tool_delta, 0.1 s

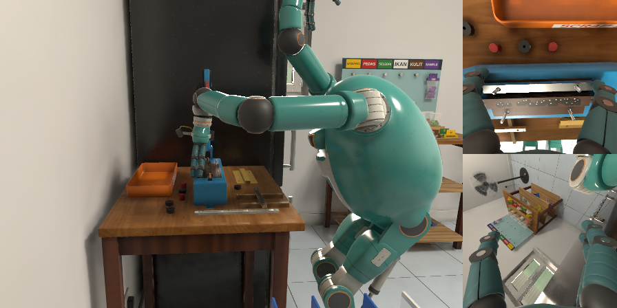R 363 -243 1475, 52 71 47, -72 66 -21, 126, tips 0 -75 146, 12 74 147, -12 74 147. L -110 304 1149, -10 99 1, -2 -2 100, 126, tips 0 89 136, 12 -85 140, -12 -94 133. Base. Camera 381, 0 21 98, 100 -1 0

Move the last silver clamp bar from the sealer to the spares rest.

R500500500t500500500 L500500498500500500500t500494504i500500499m500513507 B500500500
